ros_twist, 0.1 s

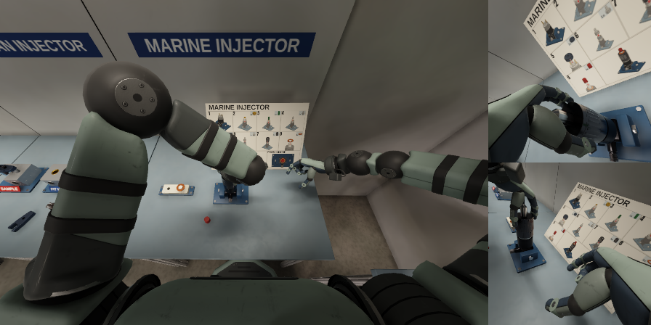R 425 -183 158, -29 49 -82, 86 51 1, 36, tips 12 6 104, 13 72 106, 5 37 62, -8 34 55. L 442 51 150, 0 0 -100, -84 -54 0, 63, tips 13 -1 105, 20 -77 105, 6 -76 105, -8 -34 55. Base. Head 0 54. Camera 127 -5 677, 58 0 -82, 0 -100 0

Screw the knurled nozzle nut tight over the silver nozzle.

right_twist: {linear: {x: 0.002, y: 0.008, z: 0.001}, angular: {x: 0.00, y: 0.00, z: 0.00}}
right_gripper: {position: 0.036}
right_thumb: {thumb_x: 0.000, thumb_y: 0.000, thumb_z: 0.000}
right_index: {index_x: 0.000, index_y: 0.000, index_z: 0.000}
right_middle: {middle_x: 0.000, middle_y: 0.000, middle_z: 0.000}
right_ring: {ring_x: 0.000, ring_y: 0.000, ring_z: 0.000}
left_twist: {linear: {x: 0.000, y: 0.006, z: 0.000}, angular: {x: 0.00, y: 0.00, z: 0.00}}
left_gripper: {position: 0.063}
left_thumb: {thumb_x: 0.000, thumb_y: 0.000, thumb_z: 0.000}
left_index: {index_x: 0.000, index_y: 0.000, index_z: 0.000}
left_middle: {middle_x: 0.000, middle_y: 0.000, middle_z: 0.000}
left_ring: {ring_x: 0.000, ring_y: 0.000, ring_z: 0.000}
cmd_vel: {linear: {x: 0.000, y: 0.000}, angular: {z: 0.00}}
head: {pan: 0.00, tilt: 0.00}
